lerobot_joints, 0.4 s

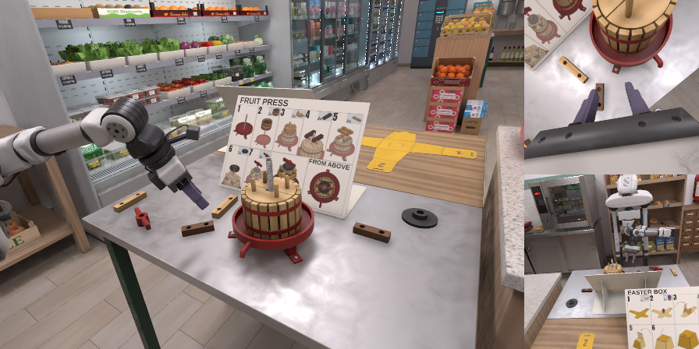R joints -79 85 76 144 98 80 -37, 613 -3 122, 42 -21 -88, -46 -89 0, 48. Torso joints 578. Camera 241 -484 449, 71 56 -43, 59 -80 -7
{"j1.pos": -79.1, "j2.pos": 84.9, "j3.pos": 75.5, "j4.pos": 143.9, "j5.pos": 98.3, "j6.pos": 80.5, "j7.pos": -37.4, "grip.pos": 43, "t1.pos": 578.4}

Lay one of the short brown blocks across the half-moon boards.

{"j1.pos": -93.6, "j2.pos": 77.8, "j3.pos": 86.5, "j4.pos": 140.4, "j5.pos": 98.3, "j6.pos": 75.1, "j7.pos": -6.2, "grip.pos": 40, "t1.pos": 580.6}
